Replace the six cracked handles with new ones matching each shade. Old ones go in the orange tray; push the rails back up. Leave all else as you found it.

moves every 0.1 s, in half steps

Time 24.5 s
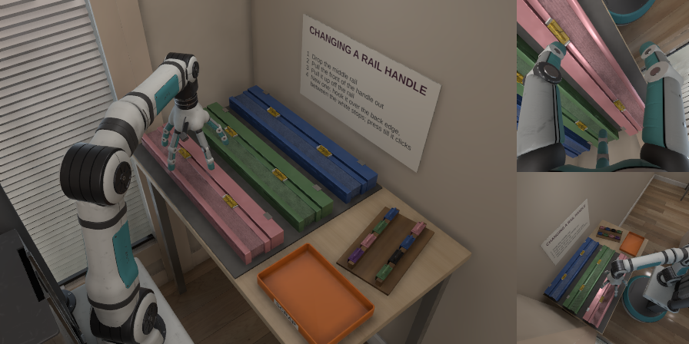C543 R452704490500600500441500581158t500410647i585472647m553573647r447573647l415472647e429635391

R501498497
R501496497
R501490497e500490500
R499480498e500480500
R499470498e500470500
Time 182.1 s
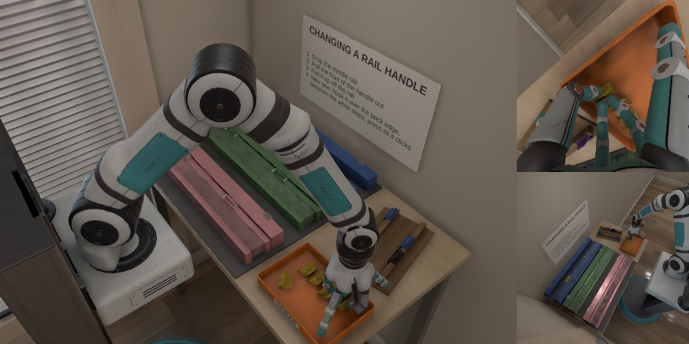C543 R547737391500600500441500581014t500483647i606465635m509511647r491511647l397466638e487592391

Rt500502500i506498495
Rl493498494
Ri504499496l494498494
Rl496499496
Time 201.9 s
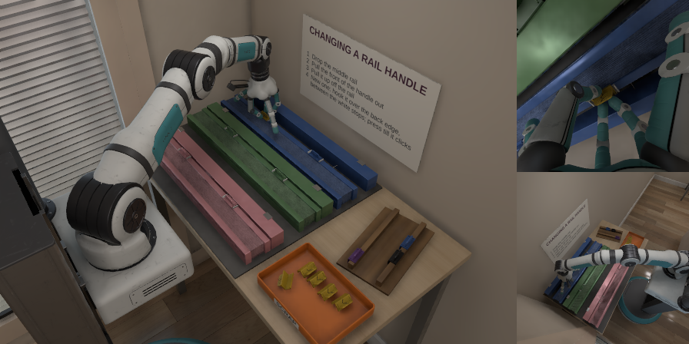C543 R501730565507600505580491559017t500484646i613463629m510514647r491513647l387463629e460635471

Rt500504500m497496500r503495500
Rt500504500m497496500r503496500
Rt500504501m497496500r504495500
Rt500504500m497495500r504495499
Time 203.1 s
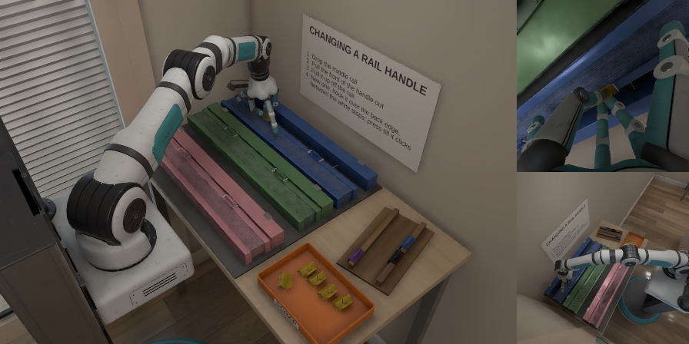C543 R501730565507600506580491559000t500493645i605465635m505506647r495506647l394466634e460635471

R498480497t500531474i494502504m480473472l506502505
R498478497i494502504r520472472l506502504
Ri494502504m480474473r520473473l506502504
Ri494502504m479472471r520471471l507502504
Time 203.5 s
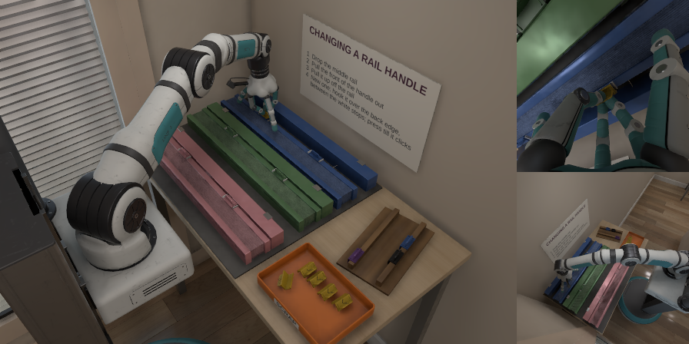C543 R501727565507600506580491559000t500494645i598468640m506507648r495507647l401468639e460633471

Ri493502504l507502504
R499496496i495502503l507502504
R499500496
R502502496i497501501m480473472l505502503
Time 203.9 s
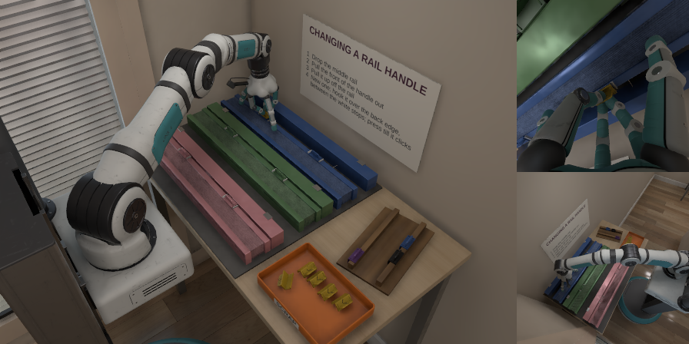C543 R501728565507600506580491559000t500494645i593470644m506507647r495506647l408470643e460634471

R506502498
R509500503
R509496503i498501501
R507490503
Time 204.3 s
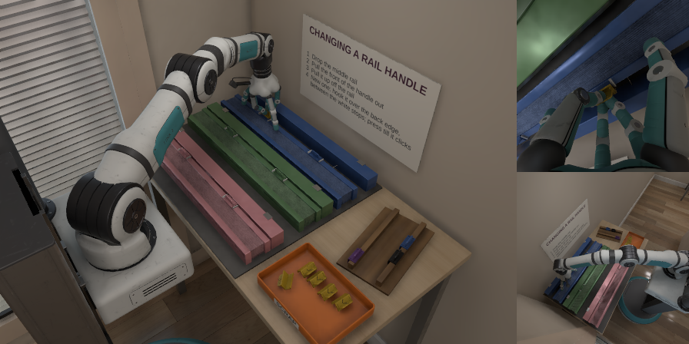C543 R503728566507600505580491559000t500494645i590471645m506507647r495506647l411471645e461637471

R503468501
R499454496
R499458496
R499474496
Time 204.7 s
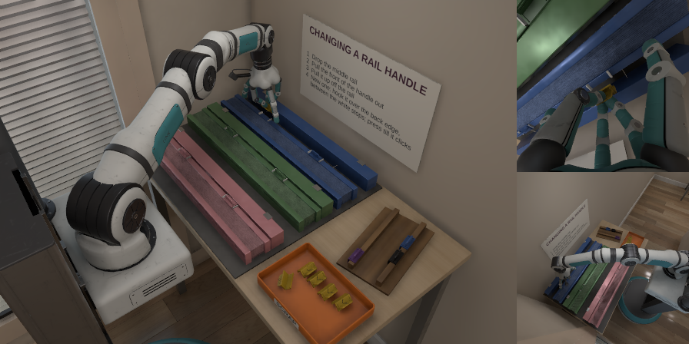C543 R503720566507600506580491559000t500494645i589471645m506507647r495506647l411471645e461634471

R499488496
hold
R498496497
hold
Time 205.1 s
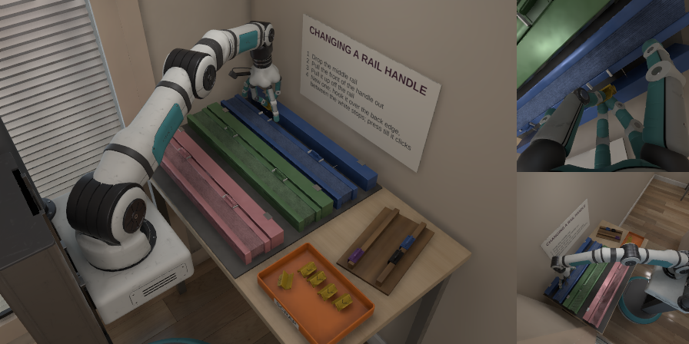C543 R503719566507600505580491559000t500494645i589471645m506507647r495506647l411471645e461634471

hold
hold
R504494469500492500500
R505488439498484501500m480474473r521471470
R510484412497478499500
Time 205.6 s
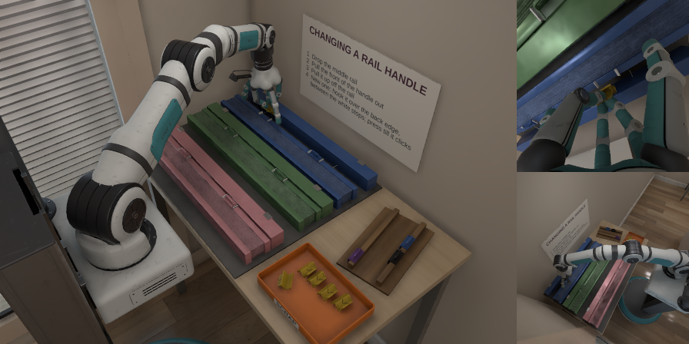C543 R504719560507600505577492564000t500494645i589471645m506507647r495506647l411471645e461625467

R511488400497476499500
R511490392497474499500
R510492388496472501500
R510494388496472501500
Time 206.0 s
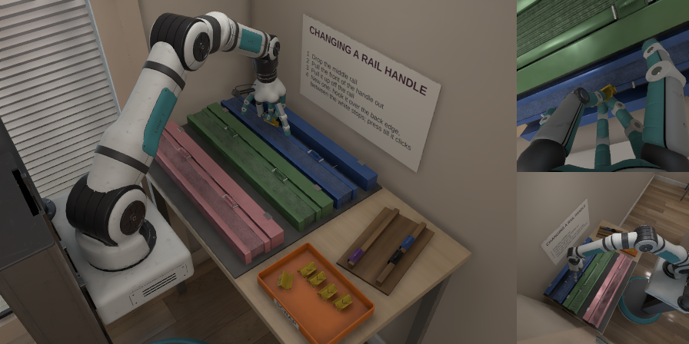C543 R507717538506600505563492577000t500494645i589471645m506507647r495506647l411471645e461606455

R510496388497474502500
R512496387497474502500
R512496387497474499500
R510496388497472499500
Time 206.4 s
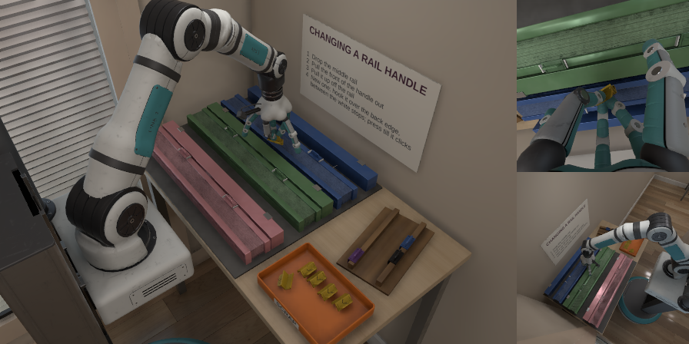C543 R509716517505600504548494587000t500494645i589471645m506507647r495506647l411471645e461593443

R510496388496472501500
R511498390496474501500
R511498390497474499500
R511498390498472501500
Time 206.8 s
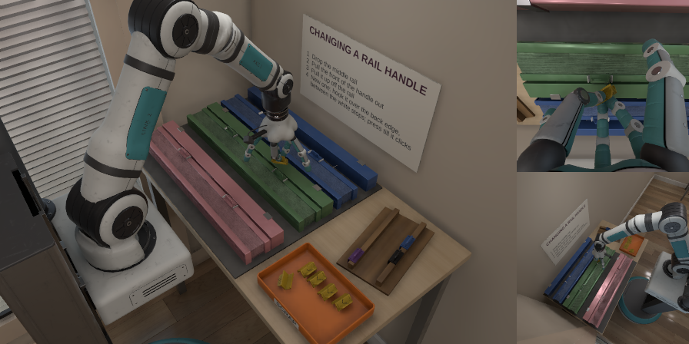C543 R512716494504600504529495595000t500494645i589471645m506507647r495506647l411471645e460585430

R512500387497472502500t501530475r521470469
R513500389496474501500
R511500390497474499500
R511502390497472499500
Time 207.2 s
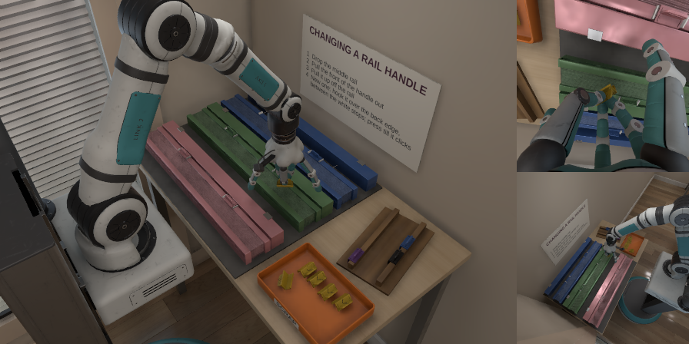C543 R515716467503600503507497600000t500494645i589471645m506507647r495506647l411471645e460580419

R510502388496472501500
R513502389497472499500t501530474m480475474
R513504389498472501500
R510504388498474501500
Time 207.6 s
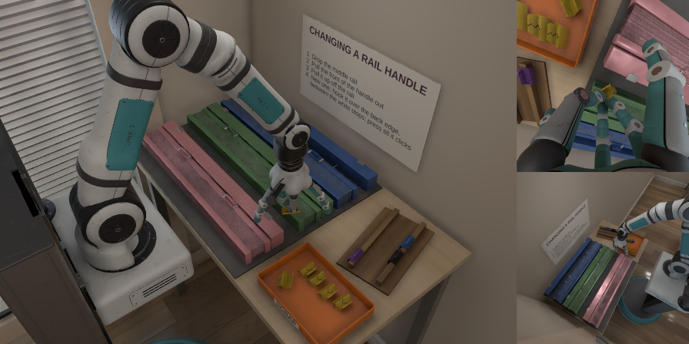C543 R518717443502600502485498599000t500494645i589471645m506507647r495506647l411471645e459577409

R511506390497474499500
R511506390496472501500
R511508390497472502500
R511510390498472501500
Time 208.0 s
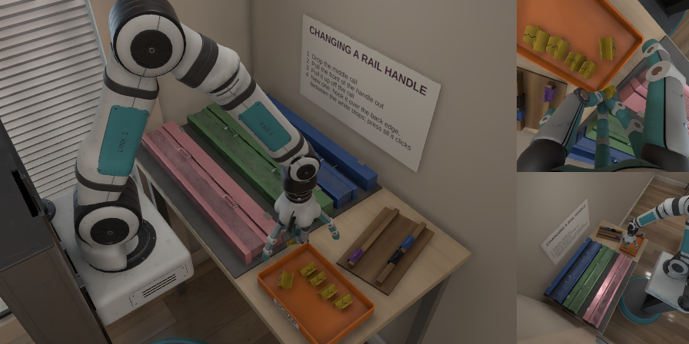C543 R520719419500600502466499594000t500494645i589471645m506507647r495506647l411471645e460576401

R510512391497472499500
R510514398497474499500
R510516410497474499500
R508516435498478501500t501530474r521470468
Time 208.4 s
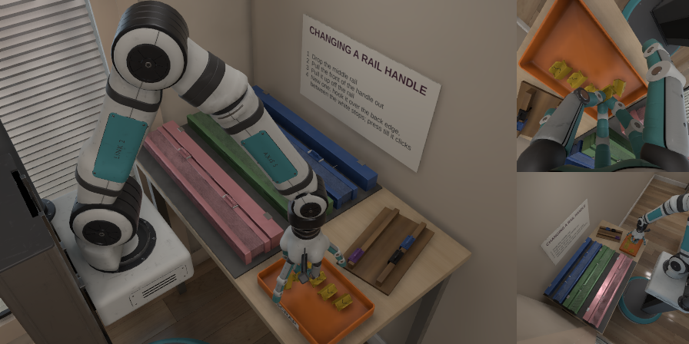C543 R522722400500600501450499587000t500494645i589471645m506507647r495506647l411471645e464577394

R504514459498484501500t501530475
R501508480497490499500t501530475
Rt501530475m480475475
Rt501530474
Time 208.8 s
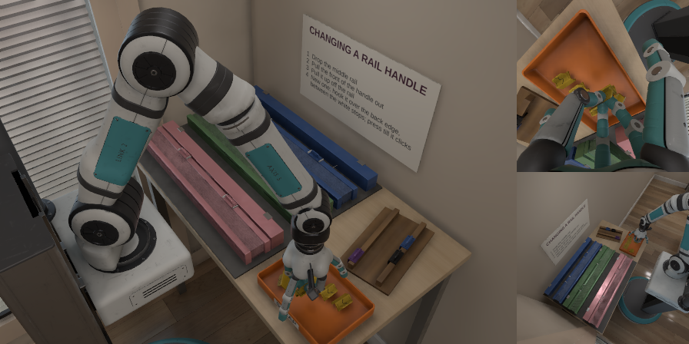C543 R523725392500600500441500580000t500494645i589471645m506507647r495506647l411471645e466578392

Rt501530474
Rt501530474
Rt501530474
Rt501530474r522470467
R498500501t501530474
Rt501530474
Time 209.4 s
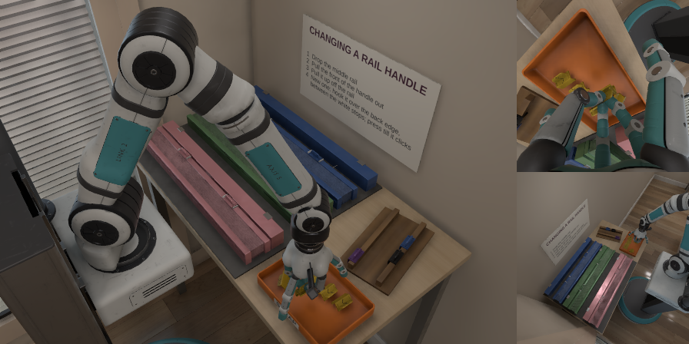C543 R523725392500600500441500581000t500494645i589471645m506507647r495506647l411471645e466578392

Rt502530474
Rt502530474
Rt502530474
R499510498t502530474
R500532500t502530474m480476475
R500548500t502530474
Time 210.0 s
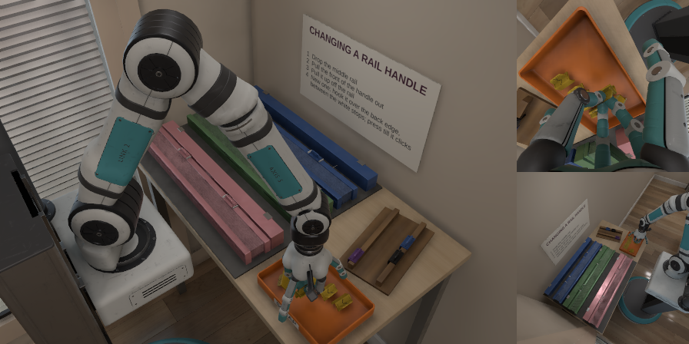C543 R523728393500600500441500581000t500494645i589471645m506507647r495506647l411471645e469579392

R500548500t502530474
R499536498t502530474
R499524498t502530474
R497512499t502530474
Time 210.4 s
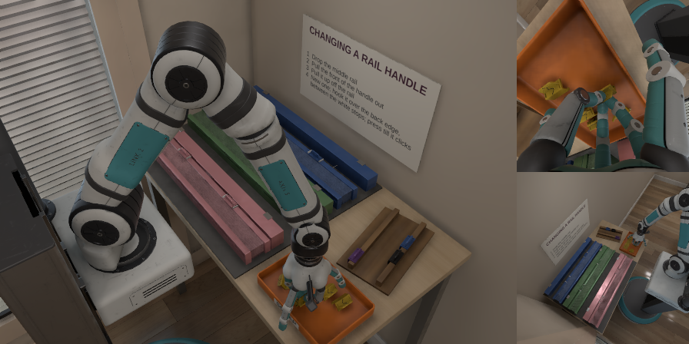C543 R524736393500600500441500581000t500494645i589471645m506507647r495506647l411471645e476584392

Rt502530474
Rt502530474
R499500498t502530474r522469466
Rt502530474
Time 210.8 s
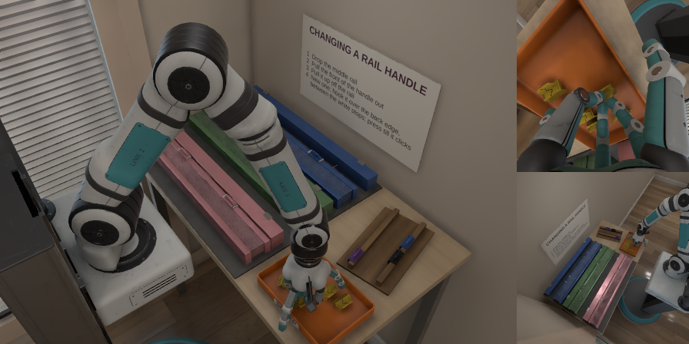C543 R523737393500600500441500581000t500494645i589471645m506507647r495506647l411471645e477584392

Rt501518487m488486488r514481484
Rt500502499m499499499r502498499
Rt500499500m500501500r500501500
hold
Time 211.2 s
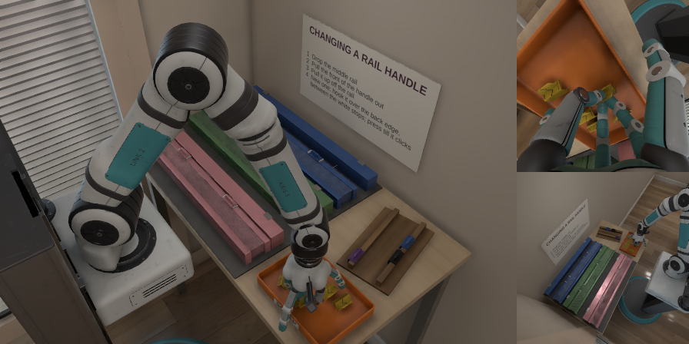C543 R524737392500600500441500581003t500492646i589471645m507508648r494508648l411471645e477584392

Rt500500499m500500499r500500499
Rt500500499m500500499r500500499
Rt500497499m502503499r498503499
Rt500494500i512496494m502504499r497504499l489496494
Rt500493501i513496492l487496492
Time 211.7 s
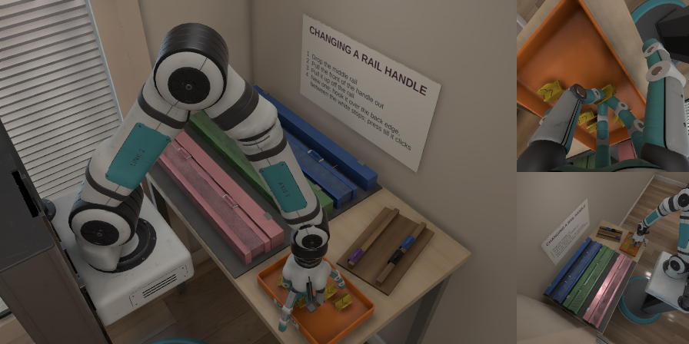C543 R523737393500600500441500581007t500489645i589471645m508509647r493509647l410471645e477584392

Rt500496501i513496492r499502500l484495489
Rt500500501i511496492m500501500l488496491
Ri511496492l489496492
Ri509497493l493497494
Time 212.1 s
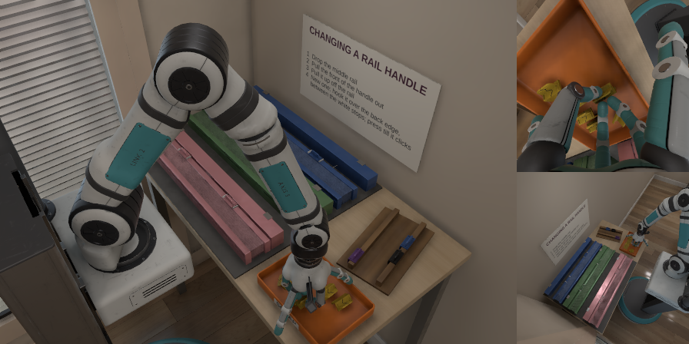C543 R523737393500600500441500581014t500485646i607465634m509512647r491512647l392465633e477584392

Rl496498496
Ri503499497
hold
hold
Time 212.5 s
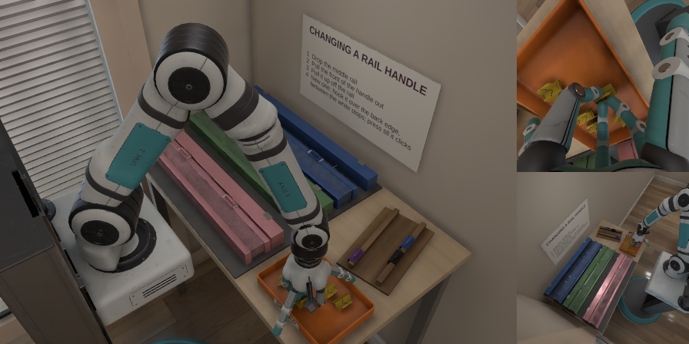C543 R523737393500600500441500581014t500485646i611464631m509512647r491512647l388463629e477584392

Ri502499498l499500500
hold
hold
Ri501500499
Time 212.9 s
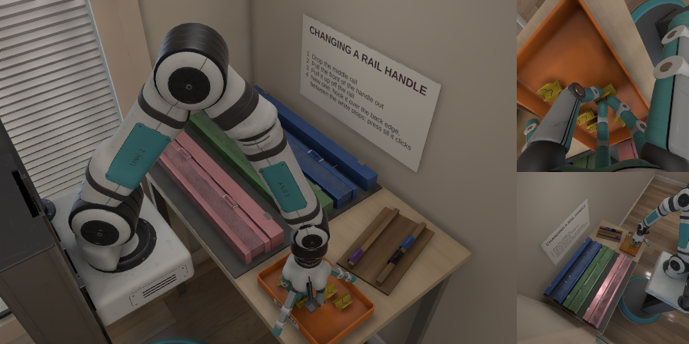C543 R523737393500600500441500581014t500485646i612463630m509512647r491512647l387463628e477584392

hold
hold
hold
hold
